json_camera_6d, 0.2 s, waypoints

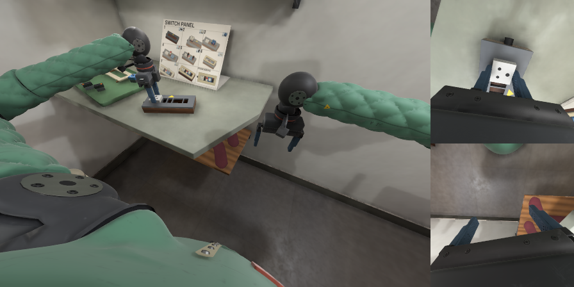R 209 6 521, 0 68 73, -98 -15 14, 110. L -274 -213 656, 0 67 74, 4 -74 67, 44. Base. Camera 1198, 0 -67 -74
{"right": {"position": [0.209, 0.006, 0.521], "rotation": [-0.210, 0.715, -0.667, -0.978, -0.154, 0.143], "gripper": 0.110}, "left": {"position": [-0.274, -0.213, 0.656], "rotation": [-0.999, -0.027, 0.029, 0.039, -0.743, 0.668], "gripper": 0.044}, "base": [0.000, 0.000, 0.000]}

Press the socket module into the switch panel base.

{"right": {"position": [0.209, 0.007, 0.522], "rotation": [-0.219, 0.715, -0.664, -0.976, -0.158, 0.152], "gripper": 0.110}, "left": {"position": [-0.274, -0.213, 0.657], "rotation": [-1.000, -0.025, 0.016, 0.029, -0.739, 0.673], "gripper": 0.034}, "base": [0.000, 0.000, 0.000]}
